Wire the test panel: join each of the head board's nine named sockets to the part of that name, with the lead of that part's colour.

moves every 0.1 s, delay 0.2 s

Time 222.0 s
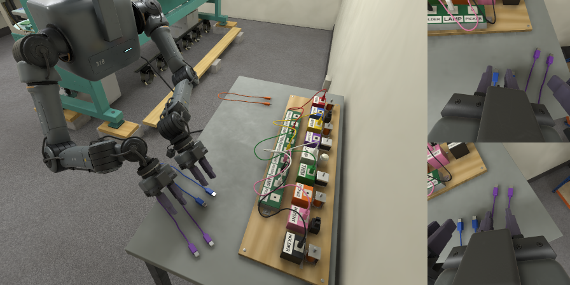C544 R475663349555571456437500422030e370656396 L497665376555571455437500423030e470637491

hold
L500506501
L500513501
L501521501500499500500
L500525500
L500524500
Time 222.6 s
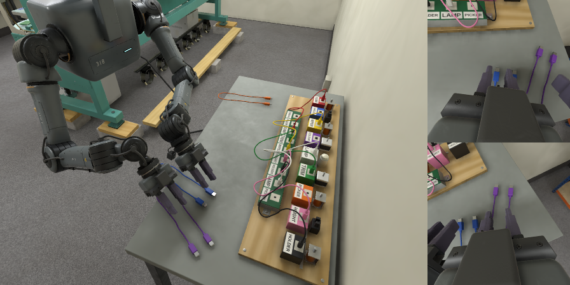C544 R475663349555571456437500422030e370656396 L497671376555571456437500422030e470638491

L500519501
L500513501
L500508500
hold
L500501500500500500470
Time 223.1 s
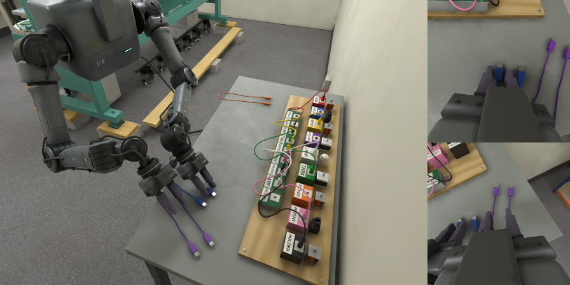C544 R475663349555571456437500422030e370656396 L497680377555571456438500422030e468639491

hold
R500500500
L499501499
hold
hold
